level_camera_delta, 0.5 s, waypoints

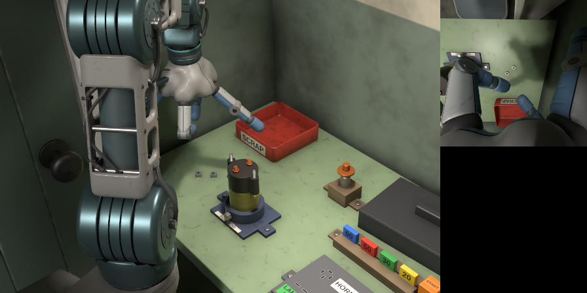R -96 656 957, 0 100 1, 13 -1 99, 24, tips 0 -21 128, 124 0 138, 0 21 128, -124 0 138. Camera 767, -4 59 81, 100 7 0

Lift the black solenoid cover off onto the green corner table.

R500450500499500500501t500499500i499500501m500500500r500500500
